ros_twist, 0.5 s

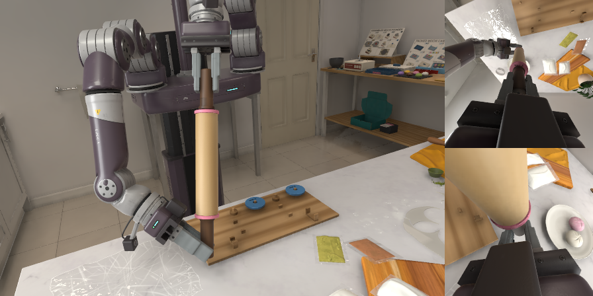R 576 -246 980, 56 57 -60, 83 -41 38, 26. L 477 -162 1281, 31 -24 -92, 49 87 -6, 26. Base. Camera 1032 -400 1387, -84 39 -37, 45 89 -9

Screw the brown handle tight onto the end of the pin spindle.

right_twist: {linear: {x: 0.000, y: 0.000, z: 0.000}, angular: {x: 0.00, y: 0.00, z: 0.00}}
right_gripper: {position: 0.000}
left_twist: {linear: {x: 0.000, y: 0.000, z: 0.000}, angular: {x: -0.12, y: 0.09, z: 0.37}}
left_gripper: {position: 0.041}
cmd_vel: {linear: {x: 0.000, y: 0.000}, angular: {z: 0.000}}
